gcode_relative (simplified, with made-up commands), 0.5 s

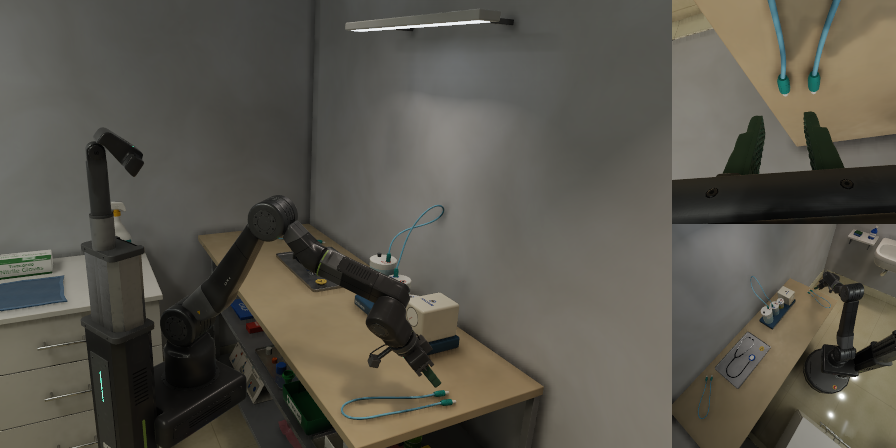R 283 -662 93, 48 -38 -79, 61 79 0, 34. Base. Camera -789 -1113 833, 78 56 -29, 59 -81 4

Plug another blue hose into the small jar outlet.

G91 G1 X30.5 Y-22.8 Z-51.6 A-0.1 B-0.7 C1.3 S34.3
